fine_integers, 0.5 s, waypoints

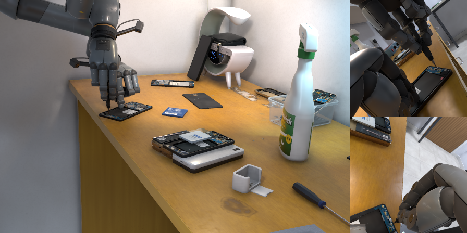R 488 -93 65, 1 0 -100, -50 -86 -1, 0, tips 21 40 122, 24 52 123, 6 56 125, -14 43 56. L 548 -53 16, 0 -47 -88, 1 88 -47, 0, tips 23 -44 81, 23 -39 120, 6 -44 75, -13 -40 67. Base. Camera 20 -1060 377, 54 78 -32, 83 -56 4
48777,-9295,6470,-30266,8186,-80,0,2058,3972,12213,2393,5176,12320,560,5601,12456,-1358,4308,5626,54792,-5348,1618,130,30475,-7622,0,2347,-4387,8063,2282,-3892,11968,560,-4371,7504,-1313,-4047,6661,0,0,0

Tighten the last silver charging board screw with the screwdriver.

48679,-9405,5926,-30269,8198,-62,0,1863,5406,11615,2391,4650,12112,560,4382,11837,-1350,4316,5628,54709,-5286,998,137,30484,-7565,0,2345,-4386,7993,2290,-3588,11807,560,-4357,7559,-1309,-4047,6651,0,-2,5
